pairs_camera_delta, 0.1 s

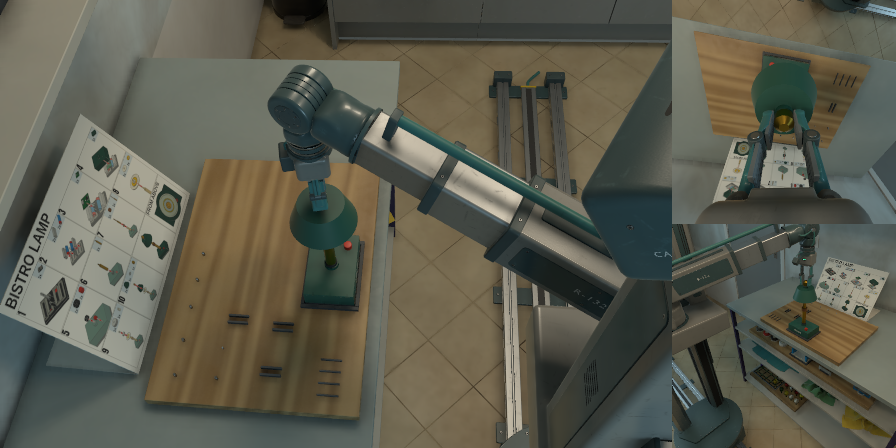R -29 -50 1105, 8 52 85, 11 84 -53, 25. Base. Camera 1218, -8 -53 -85

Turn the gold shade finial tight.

position x=+0 y=+0 z=+0 rotation rx=+1.8 ry=+11.8 rz=+18.9 grip=+15 | base forward=+0 left=+0 turn_left=+0.0
